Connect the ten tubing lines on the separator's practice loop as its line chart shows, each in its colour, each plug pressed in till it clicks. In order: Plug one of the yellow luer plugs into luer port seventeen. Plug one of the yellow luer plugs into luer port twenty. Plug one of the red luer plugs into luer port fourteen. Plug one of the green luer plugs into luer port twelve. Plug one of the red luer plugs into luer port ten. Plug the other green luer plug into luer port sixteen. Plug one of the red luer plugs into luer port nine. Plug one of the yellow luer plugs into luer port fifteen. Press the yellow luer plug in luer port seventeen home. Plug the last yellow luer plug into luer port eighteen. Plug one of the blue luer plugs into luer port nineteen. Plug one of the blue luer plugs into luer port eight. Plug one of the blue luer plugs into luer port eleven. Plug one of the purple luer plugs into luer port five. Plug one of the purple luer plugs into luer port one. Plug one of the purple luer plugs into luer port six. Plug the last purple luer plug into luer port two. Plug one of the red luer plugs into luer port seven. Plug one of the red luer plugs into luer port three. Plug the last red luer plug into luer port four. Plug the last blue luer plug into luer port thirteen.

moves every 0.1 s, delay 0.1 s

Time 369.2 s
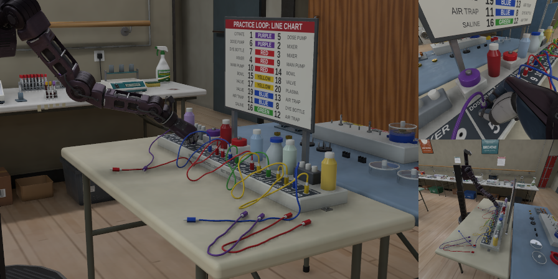C513 R484622756525575561585513449000t514530605i514547605m506538553r492536547l482535542e388570737

R495503503496499495500
R495503503495499494500t501530485
R495504503495500494500
R496506503496500495500
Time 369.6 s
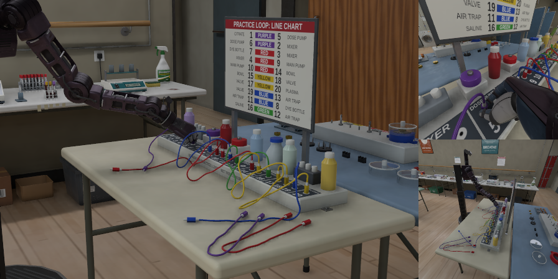C513 R484622756529576558586505449000t512530604i513547605m506538553r492536547l482535542e385571738

R497507502498500497500
R497509501
R498510501
R498510501
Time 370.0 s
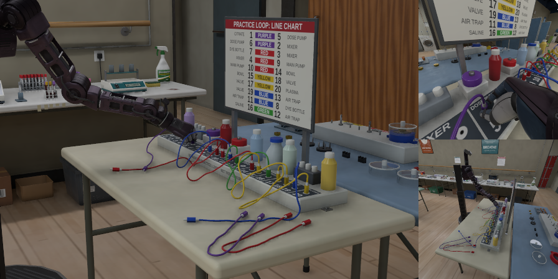C513 R483622757534576555586498449000t511530604i514547605m506538553r492536547l482535542e384572739

hold
hold
R497507501
hold
